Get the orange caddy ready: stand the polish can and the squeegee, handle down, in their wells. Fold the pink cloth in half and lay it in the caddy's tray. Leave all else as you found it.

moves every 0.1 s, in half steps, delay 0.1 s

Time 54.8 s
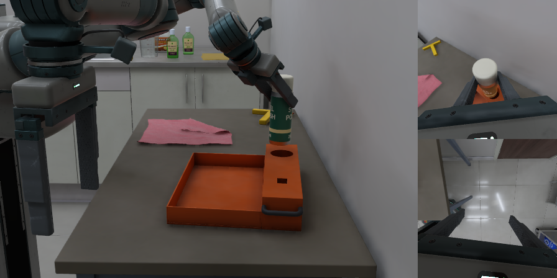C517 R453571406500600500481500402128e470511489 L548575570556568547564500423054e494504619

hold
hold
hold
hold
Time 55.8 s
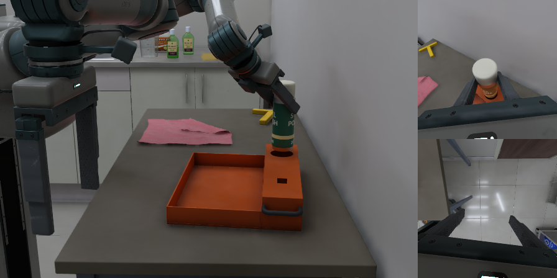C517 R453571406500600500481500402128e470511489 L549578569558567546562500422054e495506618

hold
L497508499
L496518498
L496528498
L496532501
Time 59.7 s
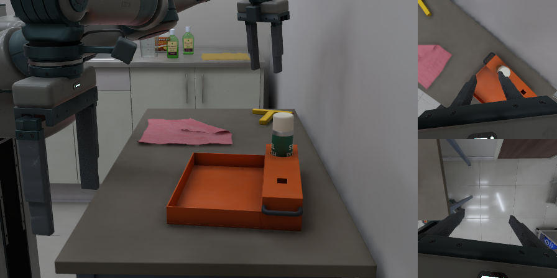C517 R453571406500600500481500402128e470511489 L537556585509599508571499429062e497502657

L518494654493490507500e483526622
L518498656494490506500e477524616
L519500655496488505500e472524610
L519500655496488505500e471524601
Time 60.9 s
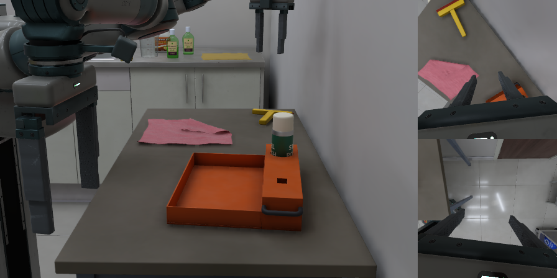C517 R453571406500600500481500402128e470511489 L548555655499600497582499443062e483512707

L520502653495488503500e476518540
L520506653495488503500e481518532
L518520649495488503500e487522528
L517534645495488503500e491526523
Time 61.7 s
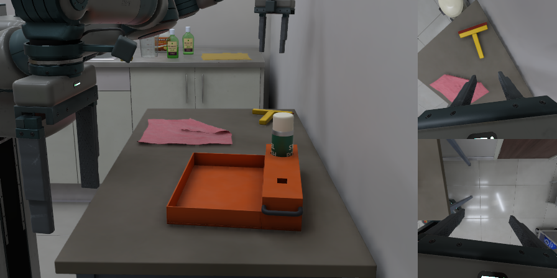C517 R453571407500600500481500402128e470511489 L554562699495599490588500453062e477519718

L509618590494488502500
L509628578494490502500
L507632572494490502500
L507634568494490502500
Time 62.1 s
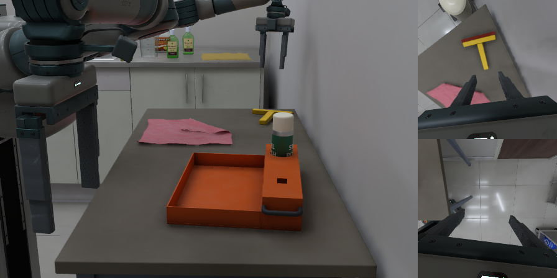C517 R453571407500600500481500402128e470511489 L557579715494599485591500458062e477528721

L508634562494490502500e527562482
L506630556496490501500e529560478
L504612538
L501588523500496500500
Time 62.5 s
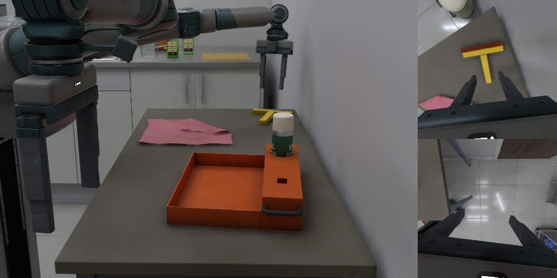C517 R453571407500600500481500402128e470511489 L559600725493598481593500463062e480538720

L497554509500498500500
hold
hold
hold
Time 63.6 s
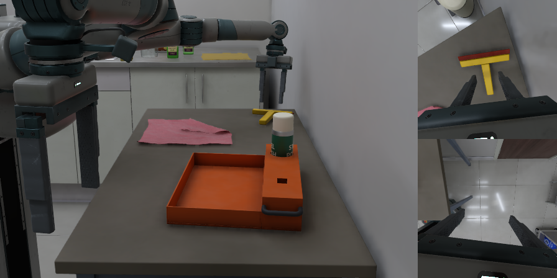C517 R453571407500600500481500402128e470511489 L559612727493598480594500465062e481543719

hold
hold
hold
L494512499
L491528497
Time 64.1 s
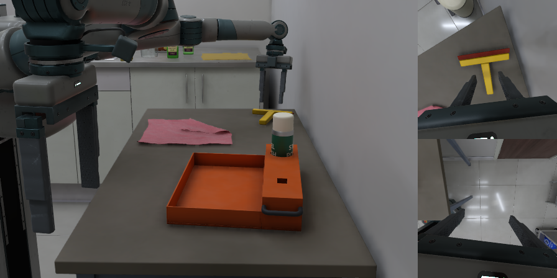C517 R453571407500600500481500402128e470511489 L559612727493598480594500465062e481543719

L489548495502498499500
L491560494
L493558493
L496548493500500500500
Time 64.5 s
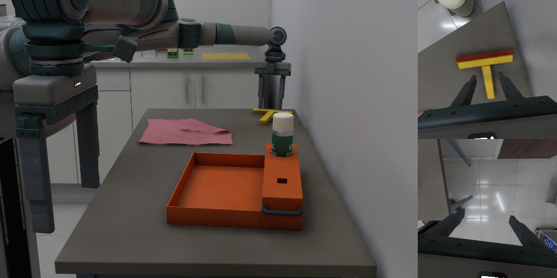C517 R453571407500600500481500402128e470511489 L558619727493598481594500466062e479546721

L497530495
hold
L496504498
L496498498500500500460
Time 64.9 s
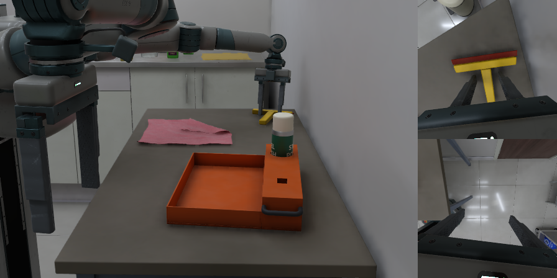C517 R453571407500600500481500402128e470511489 L558624726493598481594500465062e479549721

L496498498500500500460
L496498498500500500460
L496498498500500500474
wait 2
L498472497
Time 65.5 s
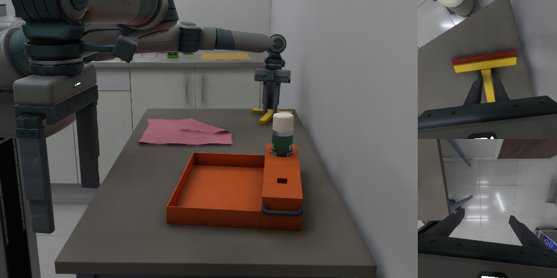C517 R453571407500600500481500402128e470511489 L558625726493598481594500465026e479549721

L498442497502502499500e500470500
L497402488508506497500e489450509
L494374477513512494500e481432518
L492358467519518492500
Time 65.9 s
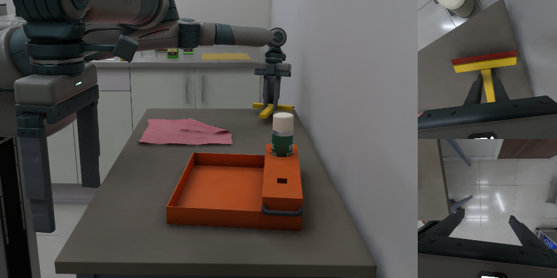C517 R453571407500600500481500402128e470511489 L558616725494598482593500464026e478546722

L492348460522522490500
L493346457524524489500
L494346456524524489500
L494346456523522487500e491430494
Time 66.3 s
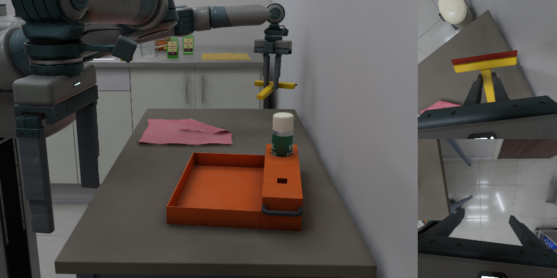C517 R453571407500600500481500402128e470511489 L557594719498600494589499454026e474535725

L495346453524522486500
L493350442526524485500
L493358428525526483500
L491376410526528481500
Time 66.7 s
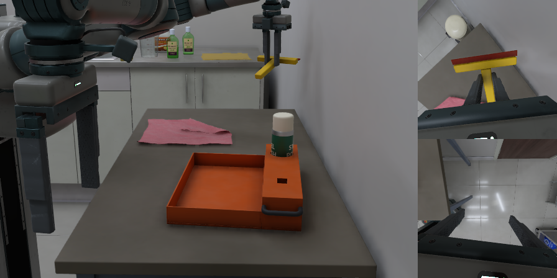C517 R453571407500600500481500402128e470511489 L557571712505600507582500443026e472525725

L490398391526528481500
L488424371523528480500e513458472
L487450357523526480500e520462465
L487470350520524479500e525468462
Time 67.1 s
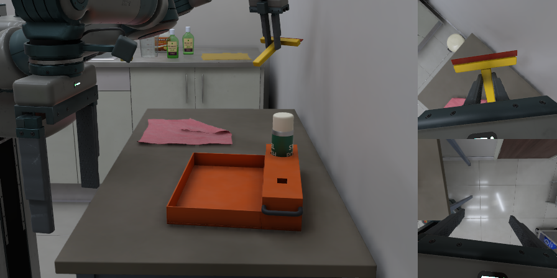C517 R453571407500600500481500402128e470511489 L556556696518597519573500432026e472517723

L486484346518524481500e532472455
L485492344516524480500e538476448
L485494344516524480500e543474438
L484496342516524480500e545474431
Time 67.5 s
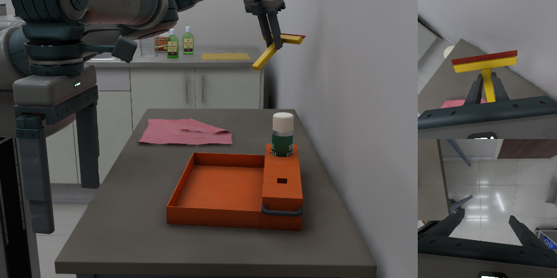C517 R453571406500600500481500402128e470511489 L554554672531592526564500423026e476512717

L484494342514524478500e549472419
L486494341514524478500e549472415
L486494341513524477500e549472407
L486494341513524477500
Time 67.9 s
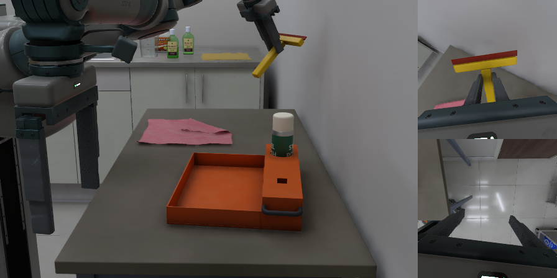C517 R453571406500600500481500402128e470511489 L552553648544585528554500416026e482508706

L486494341512524475500
L486494341512524475500
L484494340511524476500
L484492340509524474500e537478375
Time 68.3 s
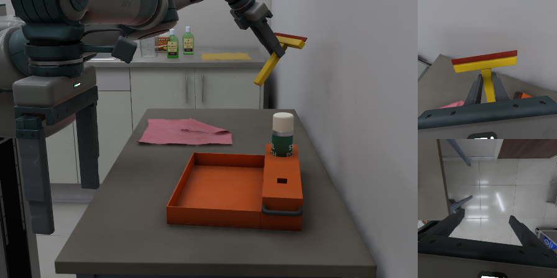C517 R453571406500600500481500402128e470511489 L550552624558576528543500410026e489504690

L484492340509524474500e532478371
L484492340508526473500e525480368
L484492340508526473500
L484492340507526474500
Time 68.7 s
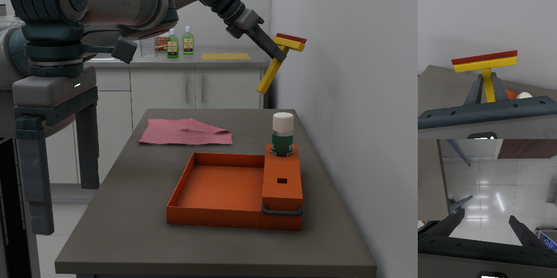C517 R453571406500600500481500402128e470511489 L548551599571566523531500405026e494500671

L484494340507524474500
L484498340504524473500
L484506340504524473500
L483516341503526472500
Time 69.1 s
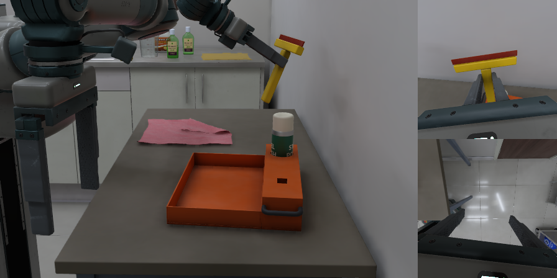C517 R453571406500600500481500402128e470511489 L546551575582555516519500402026e496499650

L484526342503526472500e497526365
L482538346502526470500
L482548351502526470500
L483560355500526471500
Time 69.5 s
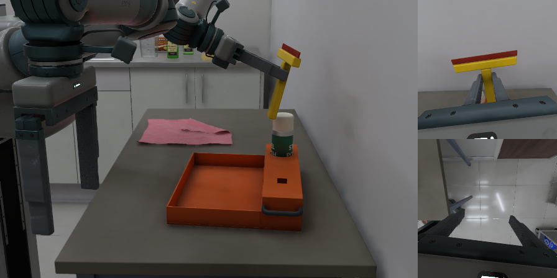C517 R453571406500600500481500402128e470511489 L544555550591542506506500400026e496502630

L484570361500526471500
L484580369498526472500
L485584380497524473500
L486580411497518481500
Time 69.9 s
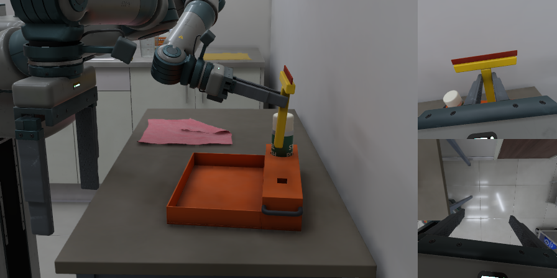C517 R453571406500600500481500402128e470511489 L542566529596528494493500400026e495511611

L489570445498512487500
L495548474
hold
hold
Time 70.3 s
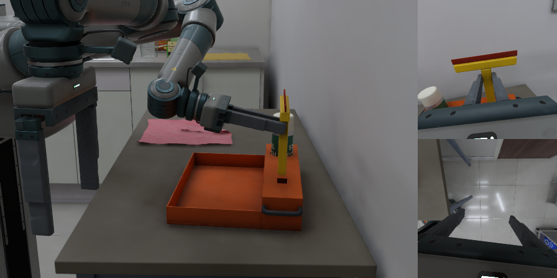C517 R453571406500600500481500402128e470511489 L540577519597521487487500401026e493522601

hold
hold
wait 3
L498498508
hold
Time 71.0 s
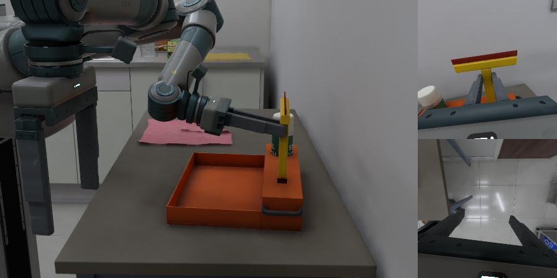C517 R453571406500600500481500402128e470511489 L541578519597521487486500401026e493523600

hold
hold
hold
L499498503
L499508503
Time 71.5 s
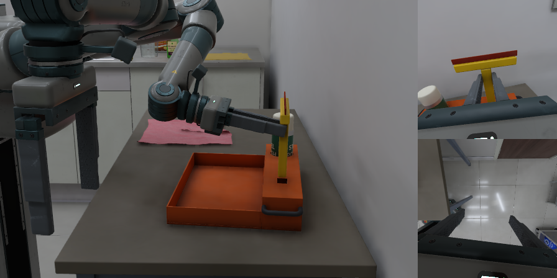C517 R453571406500600500481500402128e470511489 L541578520597521487487500401026e493523601

L499518503
L499526503e501518494
L499532503e501524490
L499544503e501528490
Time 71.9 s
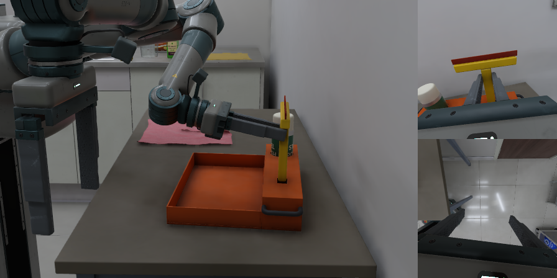C517 R453571406500600500481500402128e470511489 L541581520597521487487500401026e494524600

L498560504
L497572502
L497578502
L497566502
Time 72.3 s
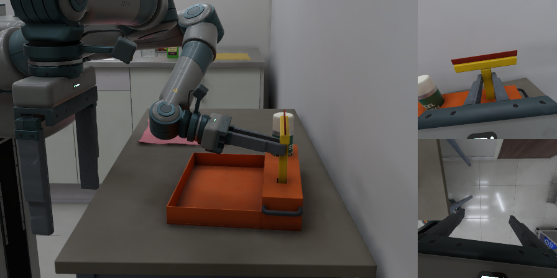C517 R453571406500600500481500402128e470511489 L541590520597521487487500401026e494529599

L498550504e505556497
L498528504
hold
hold
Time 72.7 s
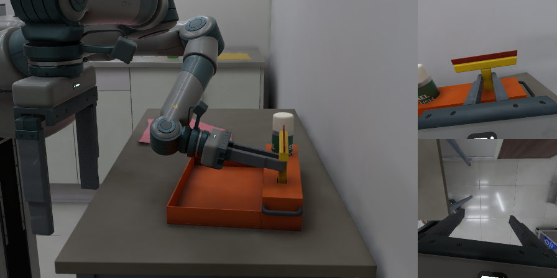C517 R453571406500600500481500402128e470511489 L541598520597521487487500401026e494537598

hold
L498498501
hold
L498498501500500500526
hold
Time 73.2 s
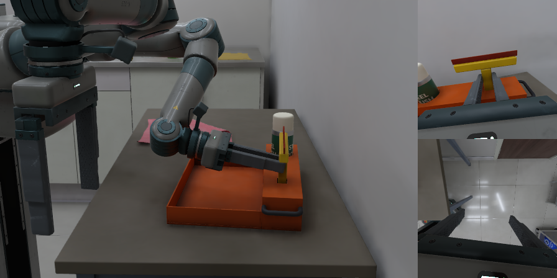C517 R453571406500600500481500402128e470511489 L541598520597521487487500401027e494538598

hold
hold
L495496503
L476492507
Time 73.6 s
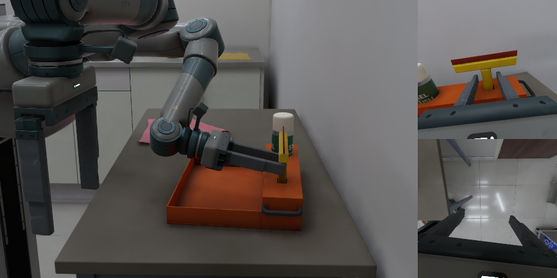C517 R453571406500600500481500402128e470511489 L541598520597521487487500401052e494538598

L451486509498500501500
L427478513500500507500
L415472513501500516512
L430472513503500529500
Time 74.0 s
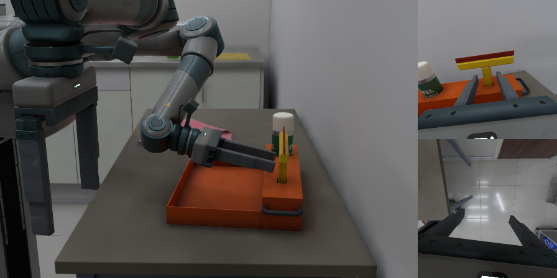C517 R453571406500600500481500402128e470511489 L534596521597523487486500401052e494537597

L449474510505500540500
L467476508507500546500
L476474507507500550500
L477474506506500552500
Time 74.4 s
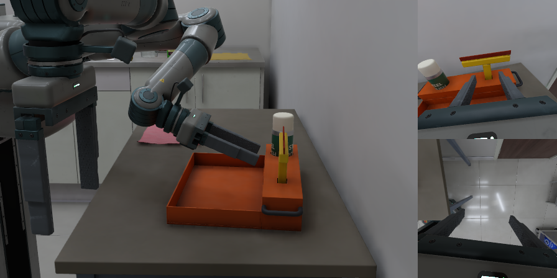C517 R453571406500600500481500402128e470511489 L526593522590541488486500401064e495532601

L479474504506500552500
L476474504506500552500
L476474504506500552500
L474472505506500552500
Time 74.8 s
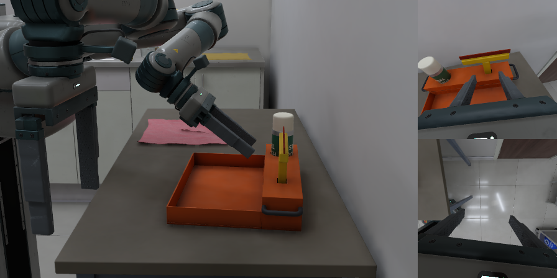C517 R453571406500600500481500402128e470511489 L523589522576565490487500401064e497527607

L474472505506502552500
L476470507506502552500e503486515
L474470505507502553500
L473468506507500553500
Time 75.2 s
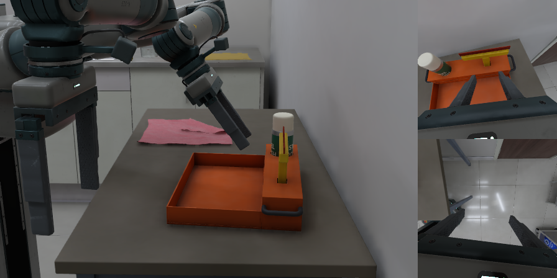C517 R453571406500600500481500402128e470511489 L519585523555583492486500401064e499525611

L472466504506500552500
L472466504506500552500
L470464506506500552500
L470462506506502552500
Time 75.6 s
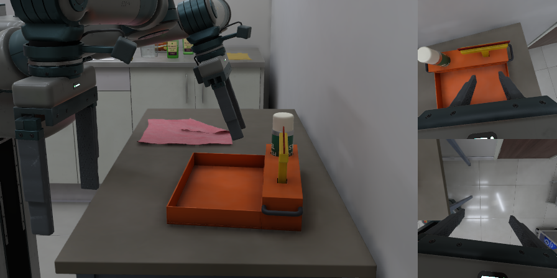C517 R453571406500600500481500402128e470511489 L516580523530595496487500401064e498523611

L470460506505502547500
L473464506505502540500
L477470506504500531500
hold
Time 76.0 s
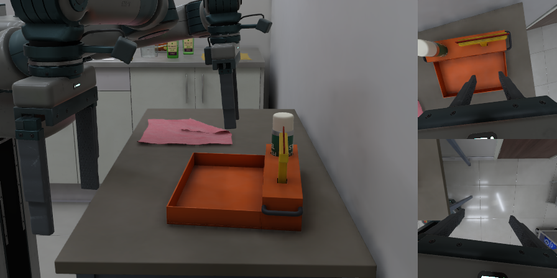C517 R453571406500600500481500402128e470511489 L512575524506600498486499401064e497524608

L491488504
hold
hold
L499498503500500500500
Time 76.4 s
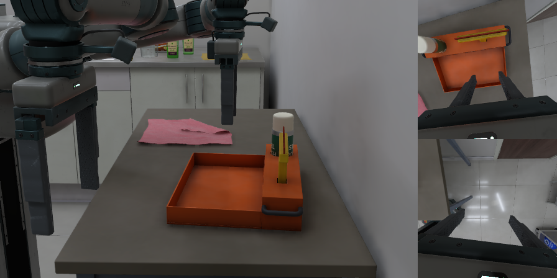C517 R453571406500600500481500402128e470511489 L510573524500600499486499401064e497524607

L499498503
hold
B500500501
B498502510
B494506525
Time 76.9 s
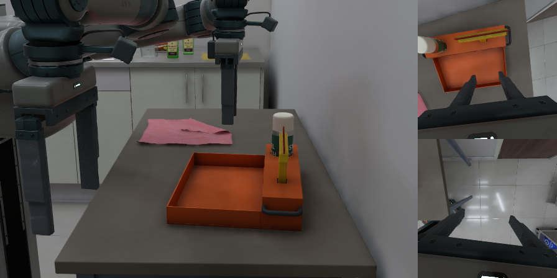C517 R453571406500600500481500402128e470511489 L510573524500600499486499401064e496524607

B490511543
B487514558
B485516567
B485517569
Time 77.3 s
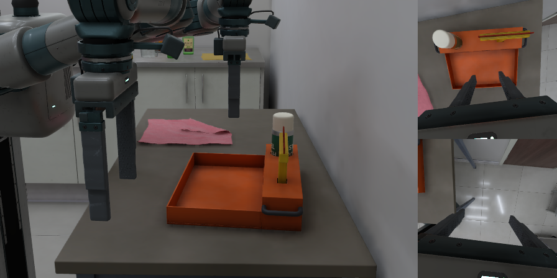C517 R470571420500600500492500400128e478511505 L514573543500600500497500400064e492524625

B486516565
B488513555
B491509541
B495505522
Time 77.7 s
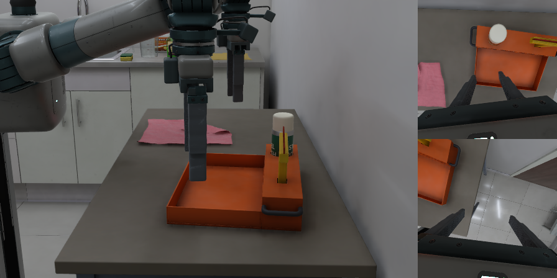C517 R495571449500600500510500401128e487511533 L516573578500600499515499401064e479524653

hold
hold
hold
hold
